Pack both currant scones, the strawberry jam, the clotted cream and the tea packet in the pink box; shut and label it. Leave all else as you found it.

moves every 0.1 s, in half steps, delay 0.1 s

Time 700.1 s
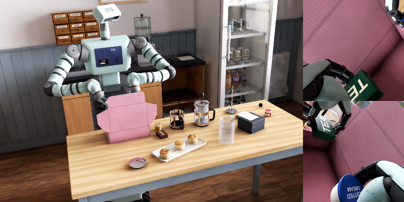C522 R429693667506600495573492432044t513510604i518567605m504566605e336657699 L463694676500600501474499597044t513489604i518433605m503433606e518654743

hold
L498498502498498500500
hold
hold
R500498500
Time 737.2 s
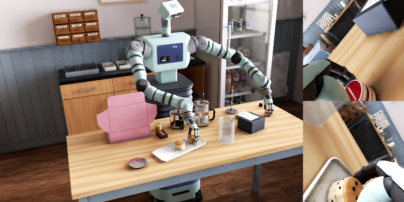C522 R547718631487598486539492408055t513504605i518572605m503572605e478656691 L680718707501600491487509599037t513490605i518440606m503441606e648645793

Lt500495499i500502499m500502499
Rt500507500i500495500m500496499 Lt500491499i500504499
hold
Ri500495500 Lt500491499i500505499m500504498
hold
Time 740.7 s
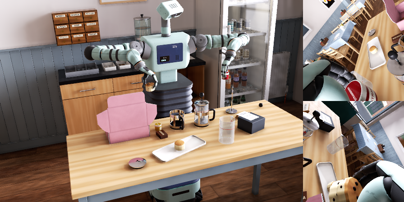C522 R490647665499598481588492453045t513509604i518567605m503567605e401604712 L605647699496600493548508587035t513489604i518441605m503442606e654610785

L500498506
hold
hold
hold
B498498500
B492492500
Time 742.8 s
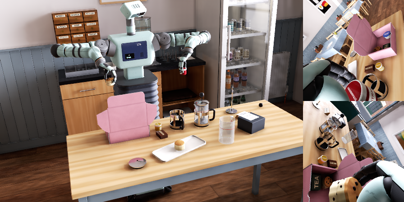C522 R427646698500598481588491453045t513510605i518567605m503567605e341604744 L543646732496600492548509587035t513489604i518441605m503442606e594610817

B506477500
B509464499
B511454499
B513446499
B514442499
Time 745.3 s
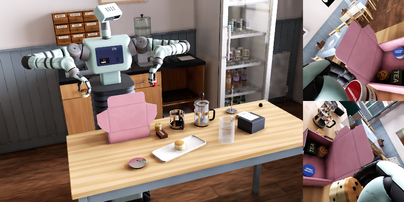C522 R396657669500598482590492458045t512510604i518567605m503567605e307619708 L490657698497600493533508594035t513489604i518441605m503442606e548624775

R571558481498488498500 L426556458498468500500
R571556481498488498500 L428556461498468500500
R571558479498490500500 L428556459498468498500e428578418
R569558479498490500500t501507500 L428556457498470498500e419574426
R569560477498488500500 L428560457498468500500e415564436
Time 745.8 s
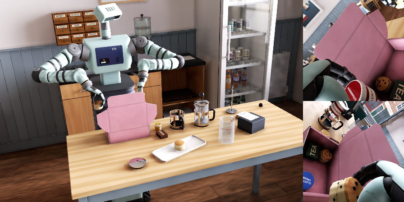C522 R416674663502598481594492467045t512510604i518567605m503567605e324636698 L470674686500600492504508600035t513489604i518441605m503442606e531644752

R569560477498488500500 L428560457498468500500
R571558479498490498500 L428558457498470500500t501492500i499505499m501504499
R565552481498492498500 L434552461498472500500
R553542484498492500500 L443544469498476500500
R532524494 L467524482498486500500
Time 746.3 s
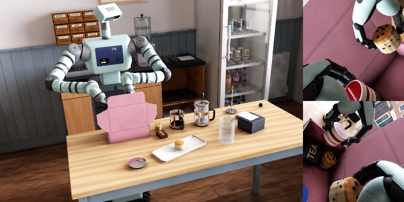C522 R434691656504598481597492476045t513510605i518567605m503567605e343646695 L452690673502600492476508597036t513490605i518441605m504442606e507656740

L488506495498494500500
R502496502
L502496504498500500500
hold
hold
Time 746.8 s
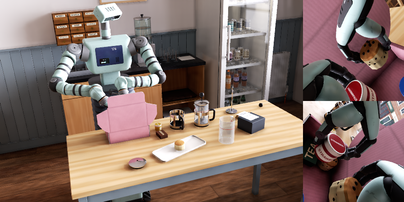C522 R436693655504598481597492478045t513510605i518567605m503567605e344647695 L449692672502600491472509596035t513490605i518441605m504442606e505657739

hold
R502496502
L502498500
hold
L500496502
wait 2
R502526500 L496526502
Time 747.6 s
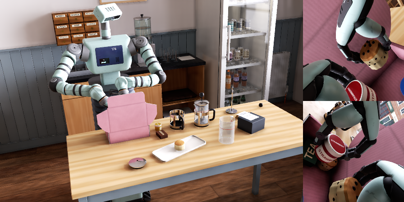C522 R437693655504598481597492478045t513510605i518567605m503567605e345647695 L449693671502600491472509596035t513490605i518441605m504442606e505657739

R504556498500498498500 L490556500e488510501
R504570496 L488566499500500500500e484512501
R504570496 L488566499e480514503
R502560498 L490558502e482514503
R500546500500500500500 L494546502
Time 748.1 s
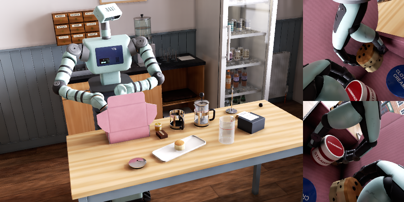C522 R438710654505598481597491479045t513510605i518567605m503567605e349655698 L447709671503600492472509596035t513490605i518441605m504442606e500661740

R500538502 L498538502
R500530502t501505500i500497500m500498500 L498530502t499494499i500503499m500503499
R500516502t500502500i500499500m500499500 L500516504t500498500i500501500m500501500
Rt500499500i500501500m500501500 Lt500501500i500499500m500499500
Rt500499500i500501500m500501500 Lt500501500i500499500m500498500
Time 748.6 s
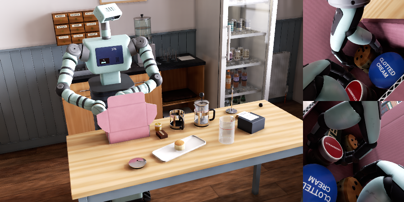C522 R438718653505598481597491479046t513509605i518568605m503567605e352657700 L446717671503600491472509596037t513490605i518441605m504442606e498663741

Rt500498500i500502500m500502500 Lt500502500i500498500m500498500
Rt500498500i500503500m500503500 Lt500503500i500497500m500497500
Rt500494500i500506500m500507500 Lt500505500i500493500m500493500
Rt500493500i500507500m500508500 Lt500503500i500492500m500490500
Rt500496500 Lt500499500
Lt500497500m500496499
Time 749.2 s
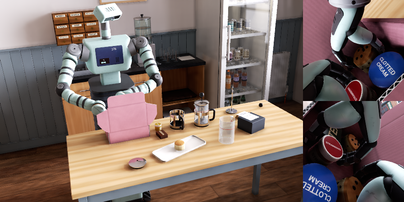C522 R438718653505598481597491479061t513502605i518576605m503575605e352657700 L446717671502600492472509596050t513495605i518432605m503432606e498663741

hold
Li500499500
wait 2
R500466502 L500464502
R500434504 L502428502e514482491
R494418506 L512408505e525474489
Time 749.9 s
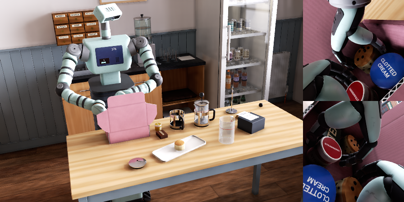C522 R438714653505598481597491478063t513502605i518577605m503577605e349655698 L446712671502600491472509596050t513492605i518430605m503430605e500661740

R490414508t500497500i500503500m500503500 L520404507t499503500i500497500m500497500e530474493
R486416507502500496500t500494500i500506500m500506500 L526414509494508504500t499508500i500491500m500491500e544474502
R482424505505500488500 L532430508488516507500t500512500i500488500m500488500
R478434503505500480500 L536444506483520511500
R478444499507498474500 L536454504481524513500m500495500
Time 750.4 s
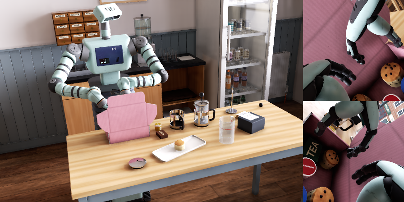C522 R434692654511598483596485478074t513496605i518583605m503582605e339646696 L453690672497599485479514597069t513501605i518420605m503420605e514654743

R476450499509498470500 L536458506479526513500
R474450499508500468500 L538458506479526513500
R474450497507500470500 L536456506479526513500
R476450497507498470500 L536456506477526515500
R476450497507498470500 L538460504477526515500
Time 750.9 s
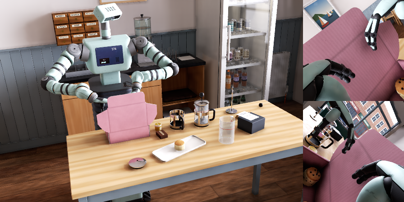C522 R428678654538592490589461477075t513496605i518583605m503583605e328646701 L462678672480593468500532595075t513505605i518418605m503417605e532646756

R476450497507500470500 L538458504479526515500
R476452497510500468500 L536458504479526515500
R474452499510498468500 L536458504479526515500
R474452499507498470500 L536460504479526515500
R478454497507500470500 L536458502477526515500
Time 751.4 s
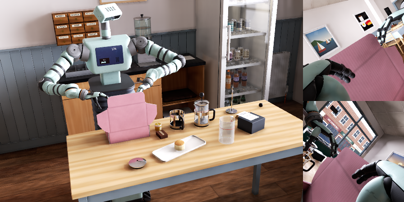C522 R422664653563578498575439474075t513496605i518583605m503583605e323651707 L472667672459581458517552584075t513505605i518418605m503417605e543636767

R482460491508500468500 L536458502477526515500
R485468485507498470500 L536460502479526515500
R493476474507498476500 L534464496479526515500
R502484460505500484500 L533470490479526515500
R510496450502500492500 L531478477483522513500
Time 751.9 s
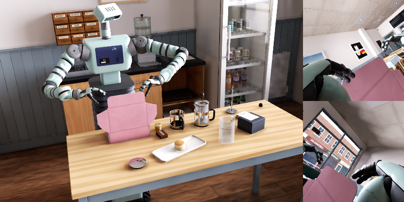C522 R419655648580559503558424470075t513496605i518583605m503583605e329658708 L482657671439565455528571565075t513505605i518418605m503417605e546625768

R516506451 L530484463488516509500
R513506471 L522496449
R504500492 L515508447498502502500
L506504468
L498498492
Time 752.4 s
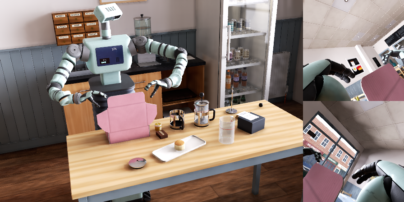C522 R422656639582558504556423469075t513496605i518583605m503583605e336657704 L488656660430558458529577556075t513505605i518418605m503417605e541626757

hold
hold
L500498502
hold
R498498500
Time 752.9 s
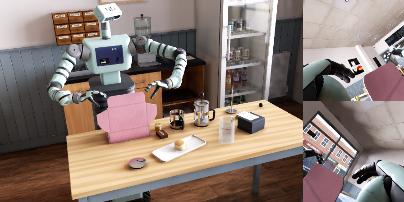C522 R422656639581558504556423469075t513496605i518583605m503583605e336657704 L488656659431558457529577556075t513505605i518418605m503417605e541626757

hold
hold
hold
R514508503 L486508495
R530520503498502500500 L473518487500502500500
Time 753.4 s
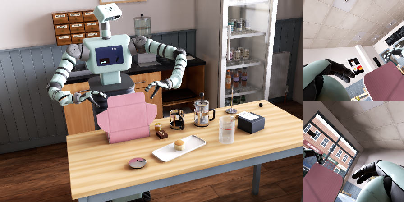C522 R423657639582558504556423469075t513496605i518583605m503583605e337658704 L487657659431558457529577556075t513505605i518418605m503417605e540627756

R536522504 L469522483
R532520504498500498500t500502500i500498500m500498500 L469520483498502498500t500498500i500502500m500502500
R518514505486494495500i500497500m500499500 L480514493486506495500t500497500
R504506506474488493500t500507501i499494501m500497500 L494506502476512493500t500492501i500505501m500503500
R498502510470486491500t499500500i500499500m500499500 L498504510470514491500t499500500i500501500m500501500
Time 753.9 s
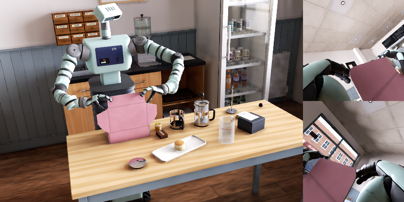C522 R429662639583555501554418480069t513499605i518580605m503581605e345662705 L481662655430556456535581547069t513501605i518420606m503419605e535633751

R495502512470486491500t500504500i500497500m500498500e532512502 L497504514468514492500t500496500i500504500m500502500
R493504514470486491500t500509500i500494500m500496500e536512502 L495502516468514492500t500492500i500507500m500504500
R493504516470484491500t500516500i500489500m500494500e538508500 L495504516470516493500t500484500i500511501m500506500
R495504516470482493500m500494500e536500496 L495506516470518491500t499487500i500508501m500505500
R495506516470482495500t498508500i500496501m500497500e532494492 L495506516473518489500t498492500i500504500
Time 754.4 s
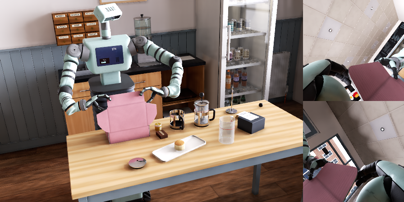C522 R428663643588547499547413512050t516510606i517571605m503575605e354665706 L481664659427548451546587516051t516490606i517428606m503425605e532637749

R493508516470480497500t497501500i500501501m501500500e531490489 L493506516475520487500t497499500i501500500m500499500
R495508518472478501500t497495499i501503500m500501500e529484483 L493508516475522485500t496506499i501497499
R495510516474478505500t496489499i501504499m500503500 L495510516479522483500t496510499i501495499m500498500
R495510514474476507500t496490499i501502499m500501500 L495508514483522479500t495510499i501498500m500500501
R497510512475476511500t495490499 L495508512485524475500t494509499i501499500m500501500
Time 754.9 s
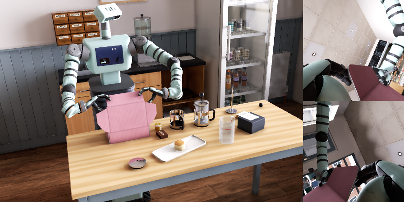C522 R427666647588548504542420543055t517509605i516576605m504576605e359660702 L479666663425549456559580488055t517492605i517424605m503424605e528636744

R497508512477478517500t494493499i502497500m500498500 L496508510487524473500t493507499i502502500m500502500
R495506512477480521500t493494499 L496508510491522472500t493506499i502503500
R495506512477482523500t495499499i502495500m500497500 L495508512494518468500t494502499i502504500m500503500
R497506514477484525500t497504500i501496501m500499500 L495506514494514466500t497497500i501504501m500501500
R497504514479488527500t499508500i501494501m500498500 L495504514496512466500t498489500i501508501m500503500
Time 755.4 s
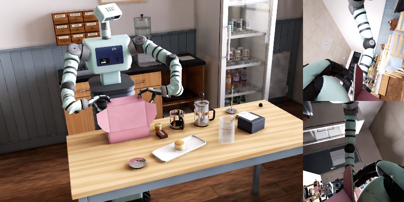C522 R426669650576565507546440565055t514506604i517574605m504573605e359655697 L478669666433565465574560471055t515493604i517425605m503427605e527629740

R497502514479492529500 L495502514498508464500t498493500i501505501
R497502514479494529500t499506500i501494500m500498500 L493502514498504464500t498494500i501506500
R497500514481500529500t498505500i500494500m500497500e494502502 L493500512500500464500t498496499i501506499m500503499
R500500510481504529500i500493500m500497500 L494500508502498464500i501507499
R500498508483506529500t499504500i500493500m500496500 L496498506502496464500t499497500m500503500
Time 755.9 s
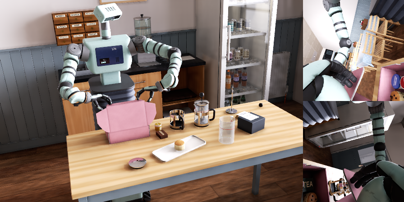C522 R425671653552585493558470575041t513516605i517569606m504570605e356655698 L478671669460585466590529469040t513483604i517430605m504431605e531617741

R500498508485508529500t500502500 L496498506504492464500t500499500i500506500m500503500
R500498508485508531500t500499500i501497500 L496496508504490466500t500502500i500504500m500502500
R500496508487510529500t500495500i501500500m500499500 L496496508506490468500t500505500i500500501m500501500
R500496506489512529500t499492500i500504500m500501500 L496496506508488468500t500509500i500496500m500499500
R498498504489512529500t500495500i500502500m500499500 L496498504506488468500t500506500i500497500m500500501
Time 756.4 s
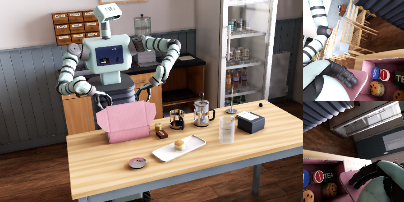C522 R424671654528594478569496572043t513513605i518567606m503569605e353652697 L478671670489594467597503478043t513487604i518433605m503431604e530604740

R498498502489508527500t500493500i500505500m500503500 L498498502505492470500t500507500i500495500m501496501
R500496502493504524500t500497500i500502500m500502500 L500496500505496474500t500503500i500498500m501498501
R500496500495498518500t500494500i500506500m500507500 L502496500505502482500t500506500i500495500m501493501
R498496496497494512500t500497500i500503500m500504501 L502496500504506490500t500502500i500498500m500497501
R498494496500492508500t500494500i500506500m501508501 L502496498504508492500t500506500i500494500m500492500
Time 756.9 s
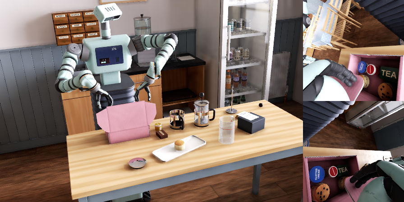C522 R423670653509595471569515570056t513506605i518573606m503574605e354647693 L479670670509595471597485479056t513494604i518427605m504426606e525596736

R500496498500492506500t500497500i500503500m501505501 L504496498504508494500t500502500i500498500m500496500
R500496496500492506500t500494500i500506500m501509500 L502496498504508494500t500506500i500494500m500492500
R498496496500492506500t500496500i500503500 L502496496502508494500t500503500i500498500m500496500
R498496496500494504500t500495500i500504500m500508499 L502496498502506496500t500506500i500495500m500493500
R498496498500496502500 L502498500502504498500t500504500
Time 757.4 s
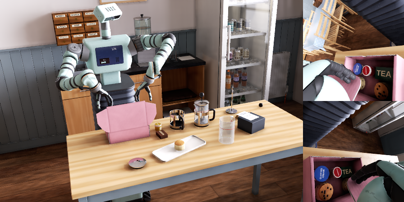C522 R423670652506596472563518575071t513499605i518580606m504584605e357644691 L480669669511596474594481472069t513500604i518421606m504418605e522595734

Rm499502499
Rm499498500
Rm499496501 Lm500499500
Rm500496501 Lm500500499
Rm500496501 Lm500501500
Rm500496500 Lm500502500
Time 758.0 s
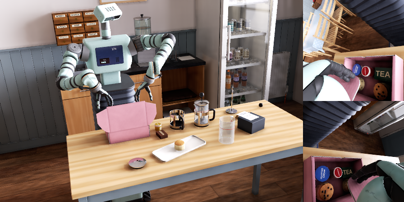C522 R423670652506596472563518576074t513497605i518581606m503584605e357643691 L480670669511596474594481471074t513503604i518418605m503415605e522596734

Rm500496500
L498498500m500503500
hold
Rm501498500 Lm500503501
hold
